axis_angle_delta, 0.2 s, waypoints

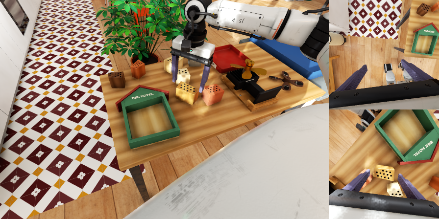R 482 -389 853, -1 0 -100, 91 41 -1, 104. L 438 162 1099, 0 0 -100, 0 -100 0, 128. Base. Head -34 50. Camera 134 -43 1271, 53 -36 -77, -56 -83 0

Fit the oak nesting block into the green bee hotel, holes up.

right position: 0.0 0.1 -1.1
left position: 0.0 0.0 0.0
